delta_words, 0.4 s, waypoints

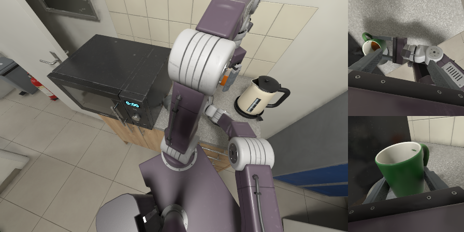R 71 591 506, -55 31 78, 82 0 58, 76. L 175 380 410, 0 100 0, 45 0 -89, 110. Camera 711, 0 86 52, 100 0 0

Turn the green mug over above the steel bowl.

R right 2 up 1 away 1 tipaway 1 ccw 1 tipright 1 close 10 L right 0 tipaway 0
